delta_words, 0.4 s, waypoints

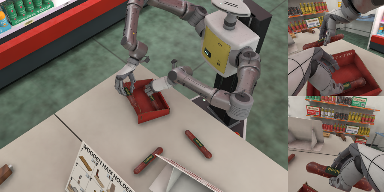R -86 1339 1163, 12 87 -48, -86 -15 -49, 25, tips 15 28 134, 25 68 136, 7 70 135, -11 69 131. L 55 1385 1232, -18 89 43, 92 0 39, 40, tips 14 -23 134, 25 -79 136, 7 -79 135, -11 -79 131. Base. Camera 1512, 0 76 65, 100 0 0

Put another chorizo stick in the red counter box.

R right 82 down 49 away 46 cw 7 tipleft 2 close 14t500528491i498485495m499493497r500495499 L right 70 up 19 near 87 tipnear 2 ccw 3 open 7t499504500i500497500m500497500r500496500 B500500500
